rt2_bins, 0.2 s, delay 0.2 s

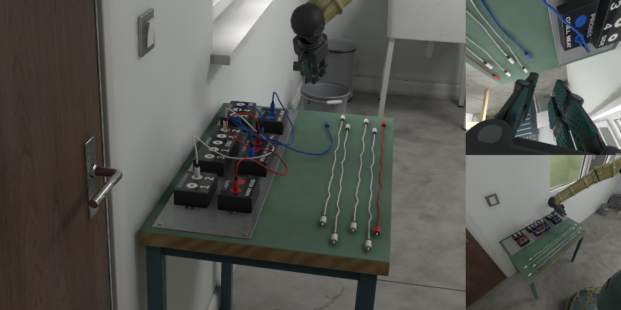R 729 -394 200, -13 -65 -75, 74 -56 36, 28. Camera 845 1581 802, 5 -91 -40, -100 -6 2

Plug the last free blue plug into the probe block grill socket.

0 116 113 124 107 152 151 192
